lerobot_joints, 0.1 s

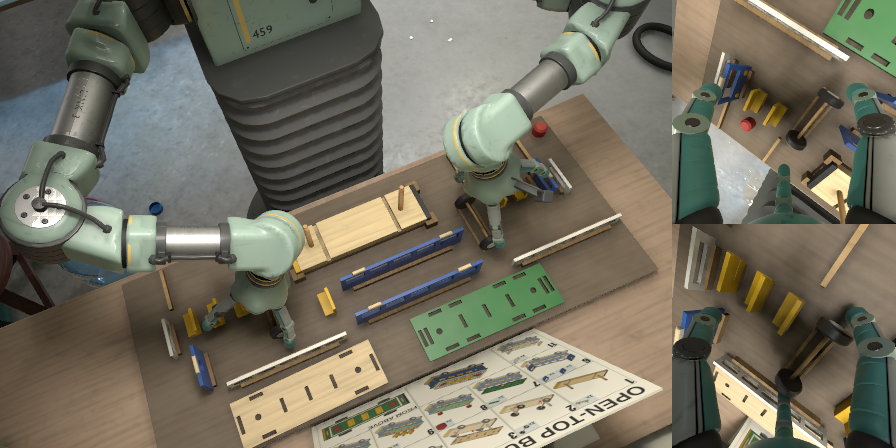R joints 90 34 -113 108 -136 106 133, 456 -238 55, -1 -34 -94, 0 94 -34, 142, tips 0 -82 147, 71 41 147, -71 41 147. L joints 87 37 -99 111 -145 124 1, 457 235 106, 0 34 -94, 86 -48 -17, 142, tips 0 82 147, 71 -41 147, -71 -41 147. Torso joints 433. Base. Camera 781 -131 914, -44 9 -89, 38 92 -9
{"right_j1.pos": 90.1, "right_j2.pos": 33.9, "right_j3.pos": -113.1, "right_j4.pos": 107.8, "right_j5.pos": -135.9, "right_j6.pos": 106.3, "right_j7.pos": 133.0, "right_grip.pos": 100, "right_thumb_x.pos": 0.0, "right_thumb_y.pos": -81.8, "right_thumb_z.pos": 146.7, "right_index_x.pos": 70.7, "right_index_y.pos": 40.8, "right_index_z.pos": 146.7, "right_middle_x.pos": -70.7, "right_middle_y.pos": 40.8, "right_middle_z.pos": 146.7, "left_j1.pos": 87.3, "left_j2.pos": 36.7, "left_j3.pos": -99.1, "left_j4.pos": 110.8, "left_j5.pos": -145.1, "left_j6.pos": 124.4, "left_j7.pos": 0.7, "left_grip.pos": 100, "left_thumb_x.pos": 0.0, "left_thumb_y.pos": 82.0, "left_thumb_z.pos": 146.6, "left_index_x.pos": 71.1, "left_index_y.pos": -41.0, "left_index_z.pos": 146.5, "left_middle_x.pos": -71.1, "left_middle_y.pos": -41.0, "left_middle_z.pos": 146.5, "t1.pos": 432.7, "forward.pos": 0.0, "left.pos": 0.0, "turn_left.pos": 0.0}

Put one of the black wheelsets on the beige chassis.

{"right_j1.pos": 90.1, "right_j2.pos": 34.0, "right_j3.pos": -113.1, "right_j4.pos": 107.9, "right_j5.pos": -135.9, "right_j6.pos": 106.3, "right_j7.pos": 133.0, "right_grip.pos": 92, "right_thumb_x.pos": 0.0, "right_thumb_y.pos": -69.8, "right_thumb_z.pos": 146.7, "right_index_x.pos": 60.7, "right_index_y.pos": 34.8, "right_index_z.pos": 146.7, "right_middle_x.pos": -60.7, "right_middle_y.pos": 34.8, "right_middle_z.pos": 146.7, "left_j1.pos": 87.3, "left_j2.pos": 36.7, "left_j3.pos": -99.1, "left_j4.pos": 110.8, "left_j5.pos": -145.1, "left_j6.pos": 124.4, "left_j7.pos": 0.7, "left_grip.pos": 100, "left_thumb_x.pos": 0.0, "left_thumb_y.pos": 82.0, "left_thumb_z.pos": 146.6, "left_index_x.pos": 71.1, "left_index_y.pos": -41.1, "left_index_z.pos": 146.5, "left_middle_x.pos": -71.1, "left_middle_y.pos": -41.0, "left_middle_z.pos": 146.5, "t1.pos": 432.7, "forward.pos": 0.0, "left.pos": 0.0, "turn_left.pos": 0.0}
